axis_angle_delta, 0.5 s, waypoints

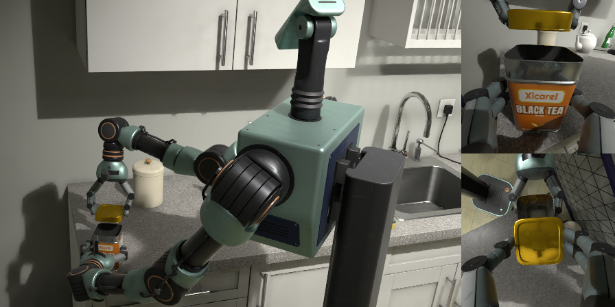R 632 -116 152, -11 22 -97, 92 39 -1, 75, tips 0 -45 146, 12 47 147, -12 47 146. L 611 -71 55, 38 -91 -17, -92 -39 0, 67, tips 0 45 145, 12 -39 147, -12 -39 147. Camera -265 1072 950, 38 -85 -38, -90 -43 7

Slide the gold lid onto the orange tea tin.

right position: -1.2 3.4 -0.7; rotation: 0.40 0.92 0.00 5.5; gripper: 6.1; thumb: 0.0 3.4 -0.8; index: 0.0 -3.1 -0.5; middle: 0.0 -2.8 -0.4
left position: 0.0 0.0 0.0; gripper: 5.2; thumb: 0.0 -3.5 -0.9; index: 0.0 2.9 -0.7; middle: 0.0 2.9 -0.7
